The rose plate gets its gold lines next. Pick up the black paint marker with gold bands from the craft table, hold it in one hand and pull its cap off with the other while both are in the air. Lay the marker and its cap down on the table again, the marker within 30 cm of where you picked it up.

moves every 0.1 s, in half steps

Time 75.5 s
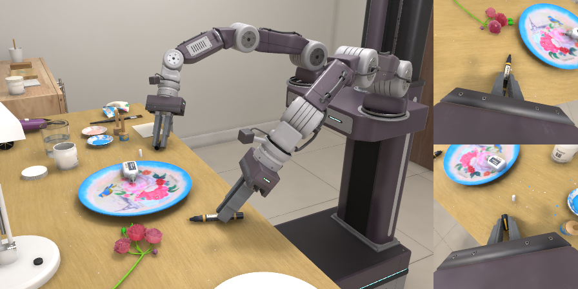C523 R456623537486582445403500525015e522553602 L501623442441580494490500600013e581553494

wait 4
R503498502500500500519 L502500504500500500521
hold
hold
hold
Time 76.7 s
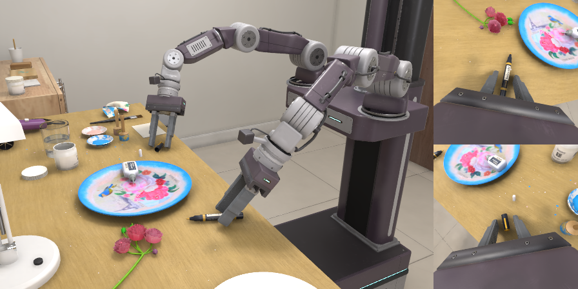C523 R456623537486582445403500525040e522553602 L501623442441580494490500600040e581553494

R503452509 L509450504
R507424519 L520424506
R509410530 L530410506
R511410537 L537410506
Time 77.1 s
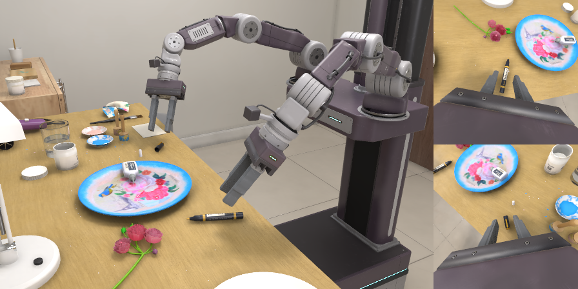C523 R457609540486582445403500525040e525544604 L505609442441580494490500599040e585543496

R509426533 L533426508
R508450524 L524450507
R504474515 L515474503
L506490502
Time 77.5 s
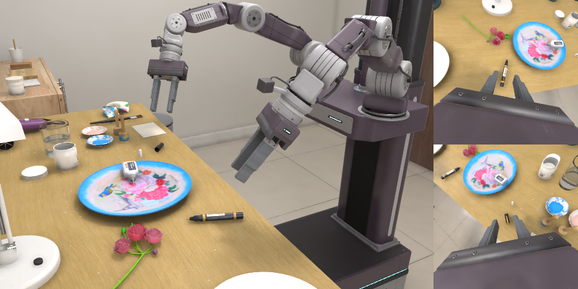C523 R458598545486582445403500525040e527537608 L510598443441580494490500599040e589536498

R502496501
hold
hold
hold
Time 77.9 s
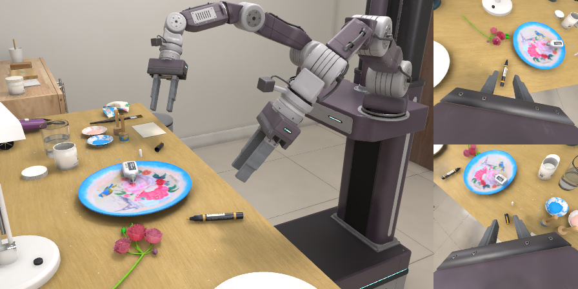C523 R458597546486582445403500525040e527537608 L510597443441580494490500600040e589536498

hold
hold
hold
hold
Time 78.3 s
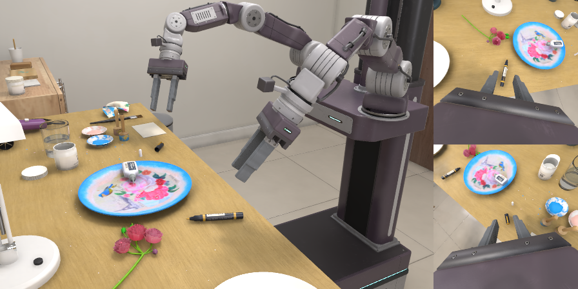C523 R458597546486582445403500525040e527537608 L510597443441580494490500600040e589536498

done
